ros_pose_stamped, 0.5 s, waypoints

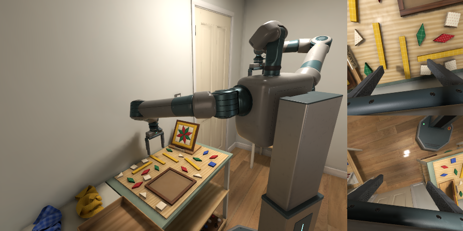R 489 -410 532, 0 0 -100, 0 100 0, 128. L 654 397 104, 0 0 -100, -37 93 0, 128. Base. Camera -470 687 763, 88 -36 -32, -39 -92 -6
right_pose: {position: {x: 0.4892, y: -0.4096, z: 0.5316}, orientation: {x: 0.000, y: -1.000, z: 0.000, w: 0.001}}
right_gripper: {position: 0.1280}
left_pose: {position: {x: 0.6539, y: 0.3972, z: 0.1042}, orientation: {x: 0.187, y: -0.982, z: -0.001, w: 0.001}}
left_gripper: {position: 0.1280}
base: {forward: 0.0000, left: 0.0000, turn_left: 0.000}

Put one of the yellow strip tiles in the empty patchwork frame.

right_pose: {position: {x: 0.4891, y: -0.4094, z: 0.5316}, orientation: {x: 0.000, y: -1.000, z: 0.000, w: 0.000}}
left_pose: {position: {x: 0.6534, y: 0.3975, z: 0.0699}, orientation: {x: 0.187, y: -0.982, z: -0.001, w: 0.001}}
left_gripper: {position: 0.0880}
base: {forward: 0.0001, left: 0.0001, turn_left: 0.000}
